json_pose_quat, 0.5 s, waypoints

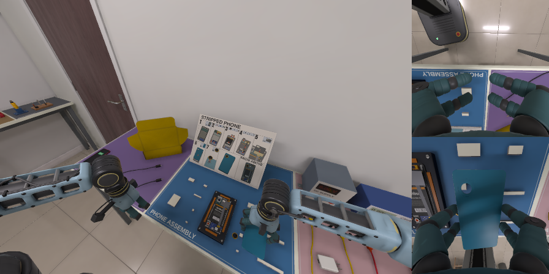R 370 -108 80, -1 0 -100, -21 -98 0, 71, tips 18 -44 131, 19 43 131, -19 43 131, -19 -44 131. L 301 336 131, 0 0 -100, 19 98 0, 24, tips 18 20 109, 19 -20 109, -19 -20 109, -19 20 109. Base. Camera 137 23 647, 77 20 -61, 25 -97 0
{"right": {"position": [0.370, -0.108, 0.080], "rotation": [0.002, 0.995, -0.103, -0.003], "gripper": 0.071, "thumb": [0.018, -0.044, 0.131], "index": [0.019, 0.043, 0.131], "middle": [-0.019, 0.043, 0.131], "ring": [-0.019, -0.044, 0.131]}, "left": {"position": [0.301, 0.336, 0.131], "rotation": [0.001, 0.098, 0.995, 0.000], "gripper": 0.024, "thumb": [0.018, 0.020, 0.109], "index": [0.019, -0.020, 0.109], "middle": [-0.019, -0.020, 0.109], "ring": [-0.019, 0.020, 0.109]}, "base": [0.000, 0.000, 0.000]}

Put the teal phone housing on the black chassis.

{"right": {"position": [0.415, 0.027, 0.070], "rotation": [-0.002, 0.995, -0.103, 0.000], "gripper": 0.056, "thumb": [0.019, -0.040, 0.131], "index": [0.019, 0.036, 0.131], "middle": [-0.019, 0.036, 0.131], "ring": [-0.019, -0.036, 0.131]}, "left": {"position": [0.301, 0.337, 0.131], "rotation": [0.002, 0.098, 0.995, -0.001], "thumb": [0.019, 0.021, 0.109]}}
